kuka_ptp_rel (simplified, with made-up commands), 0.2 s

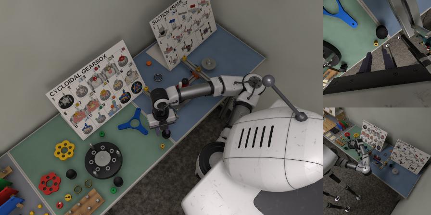R joints 78 93 -86 138 -71 91 -91, 514 -27 123, -20 11 -97, -49 -87 0, 30. Torso joints 682. Base. Camera 215 292 1227, 31 -33 -89, -70 -71 1

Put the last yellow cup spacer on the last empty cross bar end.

PTP_REL {A1 -0.41, A2 -1.81, A3 -4.83, A4 1.34, A5 -4.35, A6 -1.98, A7 0.89}
